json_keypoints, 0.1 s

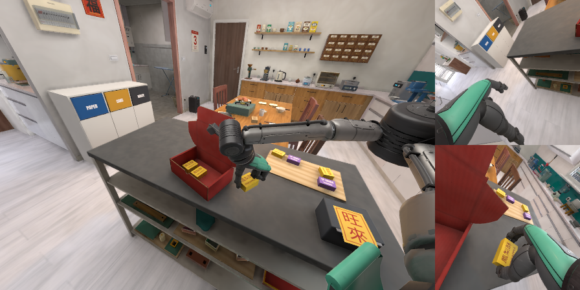R 404 -288 120, 0 -1 -100, 15 -99 1, 54, tips 15 11 124, 23 80 125, 6 81 125, -10 42 56, -22 42 51. L 447 334 208, 0 0 -100, -100 0 0, 96, tips 15 12 123, 23 -106 124, 6 -106 125, -10 -40 66, -22 -39 60. Base. Head -25 25. Camera 142 -39 463, 76 -38 -53, -42 -91 5
{"right": {"points": [404.4, -287.6, 240.4, 398.6, -251.8, 120.2, 409.8, -325.1, 120.7], "thumb": [15.1, 11.2, 124.3], "index": [23.4, 80.1, 125.1], "middle": [6.1, 80.6, 125.2], "ring": [-10.4, 42.2, 56.3], "little": [-21.9, 41.8, 51.2]}, "left": {"points": [447.3, 333.7, 328.1, 389.3, 333.8, 208.1, 505.3, 333.8, 208.0], "thumb": [15.1, 12.3, 123.0], "index": [23.2, -105.6, 124.3], "middle": [5.9, -106.2, 125.3], "ring": [-10.0, -40.1, 66.2], "little": [-21.6, -39.1, 59.6]}, "base": [0.0, 0.0, 0.000], "head": [-0.437, 0.437]}

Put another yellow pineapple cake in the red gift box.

{"right": {"points": [441.0, -252.6, 241.3, 432.8, -224.5, 121.2, 448.1, -282.0, 121.5], "thumb": [15.9, 23.3, 123.4], "index": [22.8, 73.9, 124.5], "middle": [6.0, 75.2, 124.3], "ring": [-10.6, 42.4, 56.0], "little": [-21.4, 41.4, 51.4]}, "left": {"points": [447.6, 333.8, 327.8, 389.6, 333.8, 207.9, 505.6, 333.8, 207.8], "thumb": [15.0, 12.0, 123.1], "index": [22.6, -105.7, 124.2], "middle": [5.5, -106.2, 125.3], "ring": [-10.0, -40.2, 66.3], "little": [-21.3, -38.4, 59.8]}, "base": [-0.1, -0.1, 0.000]}
